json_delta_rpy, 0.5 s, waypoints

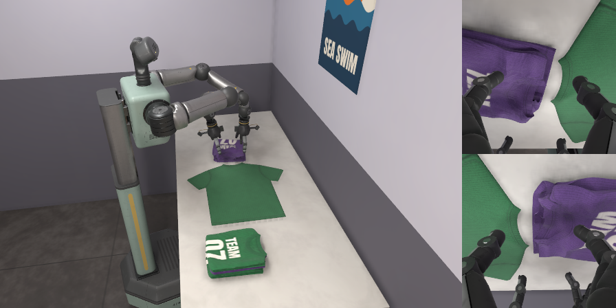R 441 88 901, 19 -8 -98, 26 97 -3, 85, tips 0 -52 145, 23 102 129, 0 51 147, -23 103 129. L 585 53 894, -5 -2 -100, -25 -97 4, 85, tips 0 52 145, 23 -103 129, 0 -51 146, -23 -102 130. Base. Camera -151 -1500 1939, 33 77 -54, 92 -40 -1

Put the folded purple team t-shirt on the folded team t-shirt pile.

{"right": {"position": {"x": 9.4, "y": 48.1, "z": 23.4}, "rotation": {"roll": 1.8, "pitch": -0.6, "yaw": 0.0}, "thumb": {"thumb_x": 0.0, "thumb_y": -0.4, "thumb_z": 0.0}, "index": {"index_x": 0.0, "index_y": 0.3, "index_z": -0.3}, "middle": {"middle_x": 0.0, "middle_y": 0.2, "middle_z": 0.0}, "ring": {"ring_x": 0.0, "ring_y": 0.6, "ring_z": 0.5}}, "left": {"position": {"x": 19.3, "y": 38.4, "z": 31.4}, "rotation": {"roll": 1.5, "pitch": -0.5, "yaw": 0.0}, "thumb": {"thumb_x": 0.0, "thumb_y": 0.4, "thumb_z": 0.0}, "index": {"index_x": 0.0, "index_y": -0.5, "index_z": -0.5}, "middle": {"middle_x": 0.0, "middle_y": -0.1, "middle_z": -0.1}, "ring": {"ring_x": 0.0, "ring_y": -0.3, "ring_z": -0.3}}, "base": {"forward": 0.1, "left": -0.1, "turn_left": 0.0}}
